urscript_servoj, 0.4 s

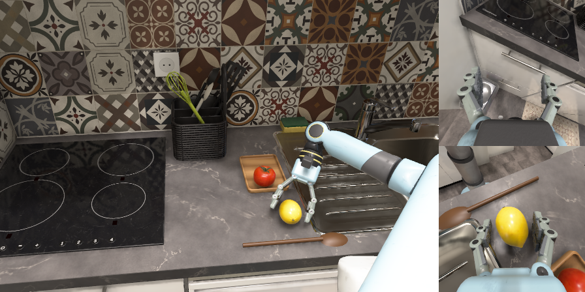R joints 10 47 80 92 -102 70, 381 -386 25, -9 72 -69, 96 26 14, 77. L joints 14 22 97 52 -60 -19, 593 258 73, 70 -47 -54, -42 -88 21, 104. Torso joints 529. Camera 88 289 718, 52 -65 -56, -78 -63 1
servoj([0.1673, 0.8122, 1.3987, 1.6033, -1.7770, 1.2277]) # right
rq_move(65) # right
servoj([0.2402, 0.3780, 1.6990, 0.9113, -1.0554, -0.3326]) # left
rq_move(0) # left
set_torso([0.529])

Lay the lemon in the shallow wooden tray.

servoj([0.1682, 0.8117, 1.3967, 1.6020, -1.7758, 1.2301]) # right
rq_move(137) # right
